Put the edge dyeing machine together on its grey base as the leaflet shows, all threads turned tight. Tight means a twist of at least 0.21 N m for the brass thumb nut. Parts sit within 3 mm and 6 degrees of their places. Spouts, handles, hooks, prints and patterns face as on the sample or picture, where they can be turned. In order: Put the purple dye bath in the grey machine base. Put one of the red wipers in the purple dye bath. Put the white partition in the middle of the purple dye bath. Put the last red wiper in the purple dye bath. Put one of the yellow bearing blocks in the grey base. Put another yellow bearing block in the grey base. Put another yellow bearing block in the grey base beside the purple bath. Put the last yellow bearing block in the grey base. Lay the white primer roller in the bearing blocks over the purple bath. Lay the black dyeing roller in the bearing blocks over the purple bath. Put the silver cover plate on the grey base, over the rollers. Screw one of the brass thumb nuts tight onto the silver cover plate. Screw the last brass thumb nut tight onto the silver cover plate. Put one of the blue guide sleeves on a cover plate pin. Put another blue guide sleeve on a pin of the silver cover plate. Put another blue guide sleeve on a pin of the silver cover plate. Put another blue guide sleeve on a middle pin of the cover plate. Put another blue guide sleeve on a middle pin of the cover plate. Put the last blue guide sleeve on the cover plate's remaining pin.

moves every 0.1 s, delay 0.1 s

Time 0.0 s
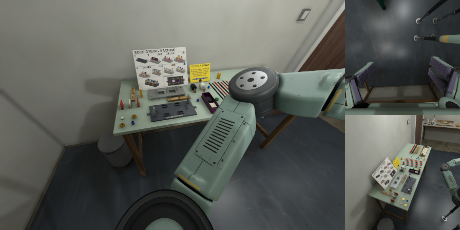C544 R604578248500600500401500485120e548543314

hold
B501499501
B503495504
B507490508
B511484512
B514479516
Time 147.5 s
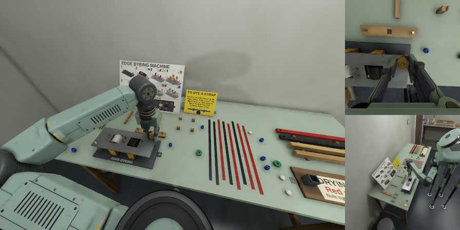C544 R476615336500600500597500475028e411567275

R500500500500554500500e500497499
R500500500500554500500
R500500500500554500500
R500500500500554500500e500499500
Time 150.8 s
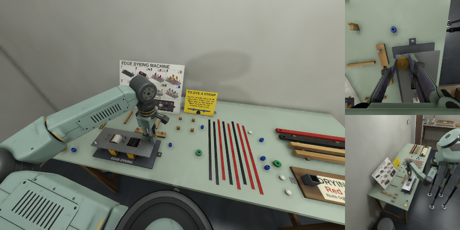C544 R476615336500600500468500405028e411565275

hold
hold
R500500500500512500500
R500500500500534500500
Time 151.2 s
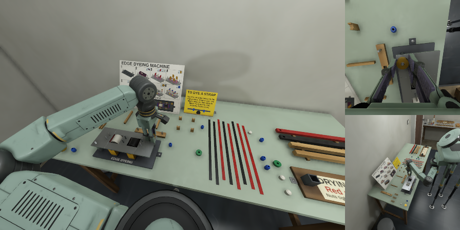C544 R476615336500600500466500406028e411565275

R500500500500550500500e499509502
R500500500500556500500e500497499
R500500500500557500500
R500499500500557500500e499506501
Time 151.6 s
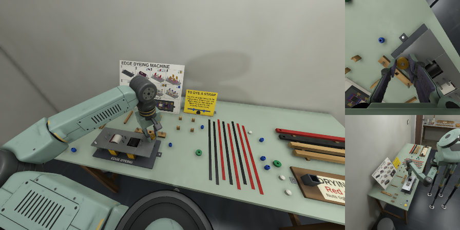C544 R476615336500600500413500450029e411567275

R500500500500558500500e500497499
R500500500500557500500
R500500500500545500500e500503501
R500500500500523500500
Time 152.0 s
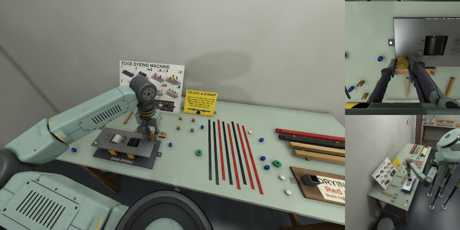C544 R476615336500600500404500528028e411568275

hold
hold
R500500500500501500510
R500500500500501500509
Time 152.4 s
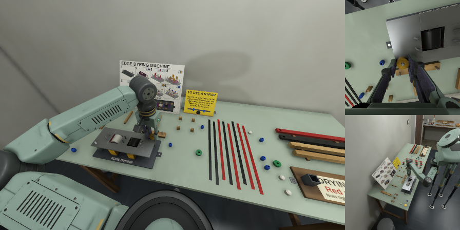C544 R476615336500600500408500539028e411568275

hold
hold
R500498500
R500489500
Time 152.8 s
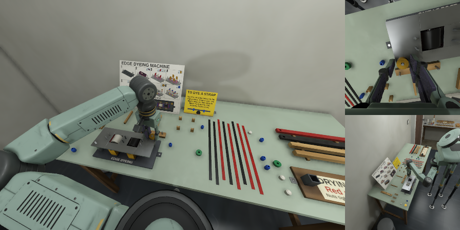C544 R476615336500600500408500540037e411568275

R499478500500498500509
R493472499500491500500
R483473499500483500500
R468480499500475500500e499471469
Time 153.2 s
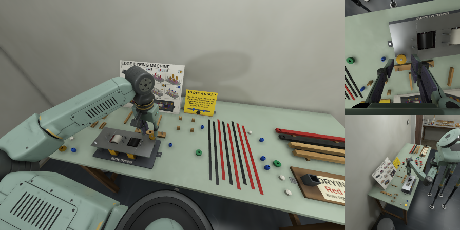C544 R474606336500600500405500532045e411564274

R456489498500471500500e498474460
R449495498500468500500e497487462
R449501498500468500500e497497468
R447505498500467500500e498499471
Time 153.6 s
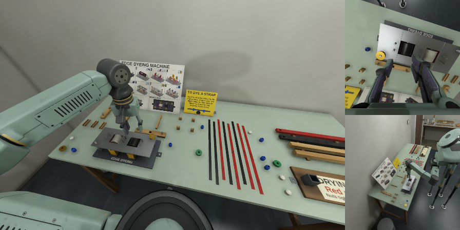C544 R455601336500600500401500489046e410556260

R446507498500467500500
R446507498500467501500
R449507498500468501500
R447506498500467501500
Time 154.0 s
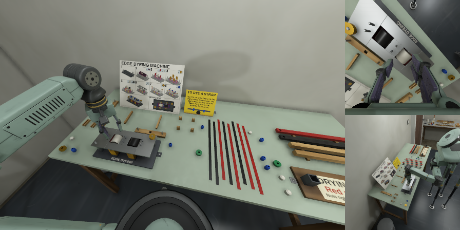C544 R432604335500600500418500443046e409556249

R447506498500467500500
R448506498500468501500
R448507498500467501500
R448507498500468501500
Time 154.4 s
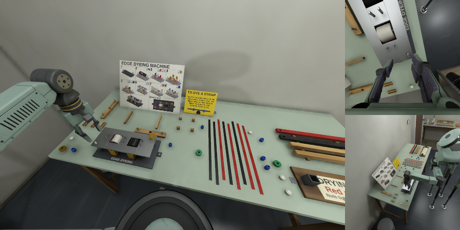C544 R409607334501600500455500411046e409556244

R448507498500468501500
R448507498500467501500
R449508499500468501500
R449511499500468501500
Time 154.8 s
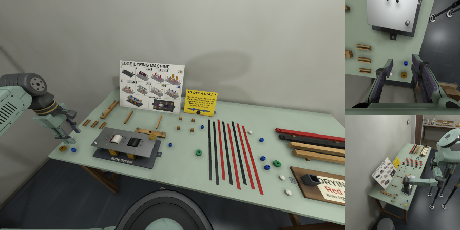C544 R387610333501600500502500400046e409557245

R450515499500467501500
R456522499501469501500
R463527500501472501500
R478526500500479501500
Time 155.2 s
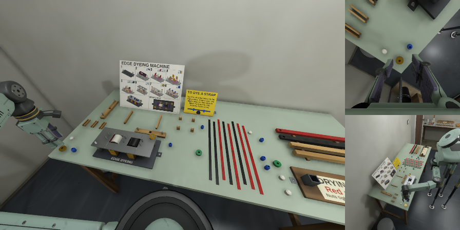C544 R367617332501600500547500412046e408561251

R491522501500486501500
R499513501500494501500
hold
hold
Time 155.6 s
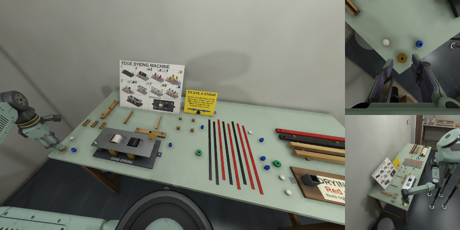C544 R362625332500600500562500422046e407565254

hold
R500509500500500500500
R499518500
R500521500
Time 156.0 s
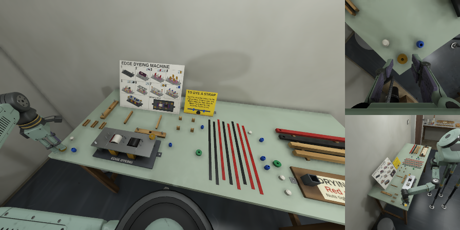C544 R362627332500600500562500422046e407566254

R500518500
R500509500
R500503500
hold
